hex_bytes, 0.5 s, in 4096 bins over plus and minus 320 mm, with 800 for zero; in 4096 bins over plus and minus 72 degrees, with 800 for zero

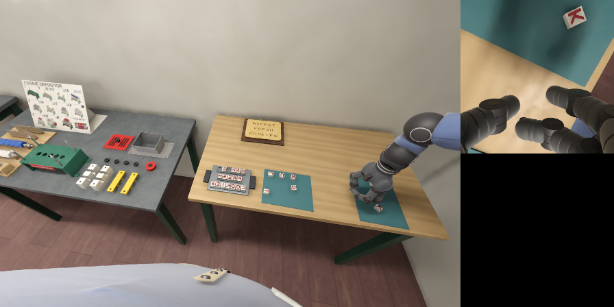R 531 708 367, 1 100 -2, 19 -3 -98, 12, tips 0 -30 177, 15 19 178, -15 -11 160. Base. Camera 797, 0 77 64, 100 1 0

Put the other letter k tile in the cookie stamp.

A1692A8B18107FC720EC3800800800800800800800800800800800800
